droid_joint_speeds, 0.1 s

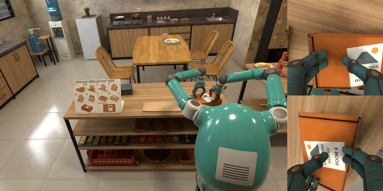R joints 138 36 -104 94 -83 52 51, 541 76 900, 30 21 -93, -76 -54 -37, 28, tips 0 -23 145, 12 22 147, -12 23 147. L joints 112 63 -77 91 -83 89 -13, 559 188 896, 1 1 -100, 41 -91 0, 28, tips 0 23 145, 12 -23 146, -12 -22 147. Torso joints 387. Base. Camera -889 245 1813, 80 25 -54, 26 -96 -6

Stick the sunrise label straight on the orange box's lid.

[-0.01, -0.03, 0.01, -0.05, 0.02, 0.02, -0.03, 0.78, 0.000, 0.000, 0.000, 0.000, 0.000, 0.000, 0.000, 0.000, 0.000, 0.00, 0.00, 0.00, -0.01, 0.00, 0.00, 0.00, 0.78, 0.000, 0.000, 0.000, 0.000, 0.000, 0.000, 0.000, 0.000, 0.000, 0.000, 0.000, 0.000, 0.00]
